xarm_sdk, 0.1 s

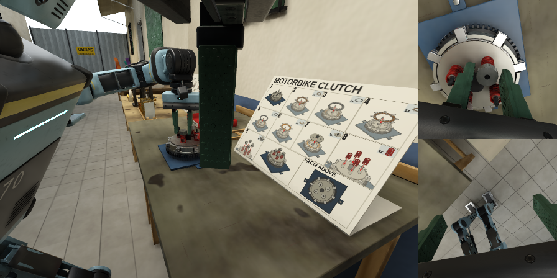R 398 -338 252, 0 0 -100, -35 -94 0, 110. L 440 216 99, -1 0 -100, -96 28 1, 32. Base. Camera 389 -398 307, 21 91 -36, 98 -22 1
right.set_servo_cartesian([398.4, -338.2, 252.4, 180.0, 0.0, -20.7])
right.set_gripper_position(850)
left.set_servo_cartesian([440.5, 215.9, 98.8, 179.7, 0.0, -106.1])
left.set_gripper_position(249)
base.move(0.0, 0.0, 0.0)

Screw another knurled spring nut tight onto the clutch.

right.set_servo_cartesian([398.1, -338.1, 252.7, 180.0, 0.0, -20.7])
left.set_servo_cartesian([440.5, 216.0, 98.8, 179.7, 0.0, -78.1])
